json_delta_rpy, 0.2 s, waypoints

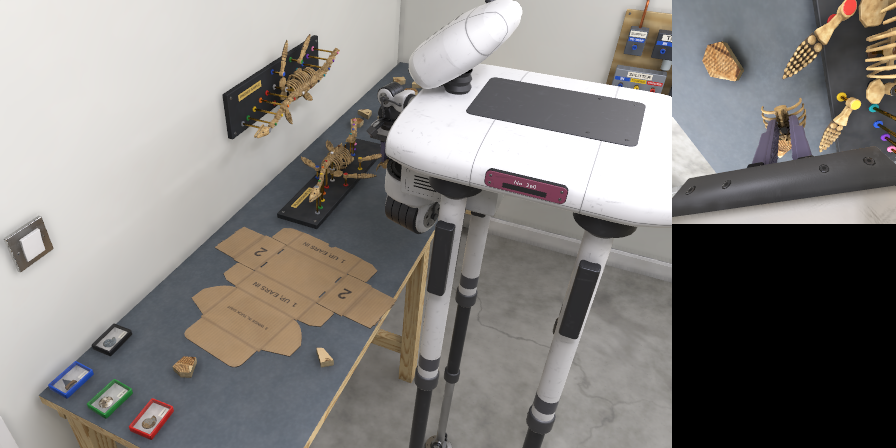R 502 -480 89, 0 0 -100, 100 -6 0, 16. Base. Camera -120 1069 1062, 37 -71 -60, -89 -46 -1

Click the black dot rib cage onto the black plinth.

{"arm": {"position": {"x": 0.7, "y": -0.2, "z": 4.0}, "grip": 0.00}}
